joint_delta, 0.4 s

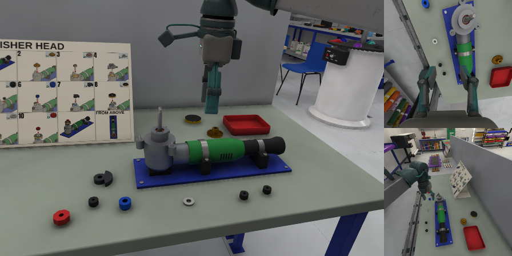R joints 38 98 171 171 0 -98 -29, 671 -493 214, 0 0 -100, -17 -99 0, 53. Torso joints 687. Base. Camera 846 -4 403, -25 -86 -44, -97 25 7

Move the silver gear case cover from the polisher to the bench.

R499487551551500512610500 B500500500
